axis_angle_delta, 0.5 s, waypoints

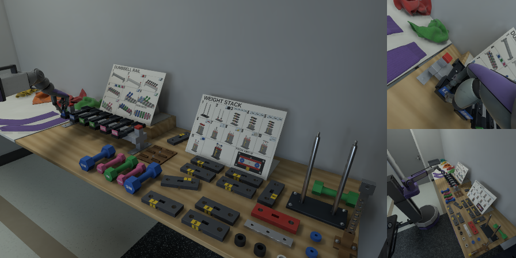R 725 249 127, -5 -12 -99, 100 -1 -5, 0, tips 15 39 122, 24 54 121, 5 52 123, -8 29 64, -17 31 57. Base. Camera -129 -1003 630, 81 41 -41, 46 -89 2

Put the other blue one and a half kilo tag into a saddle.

position: -0.3 -0.4 -1.0; rotation: 1.00 -0.06 0.00 5.3; thumb: 0.1 1.1 -0.4; index: -0.1 -0.4 -0.2; middle: 0.0 -0.7 -0.3; ring: 0.0 0.0 -0.1; little: 0.1 0.0 0.1
base: 0.0 0.0 0.0
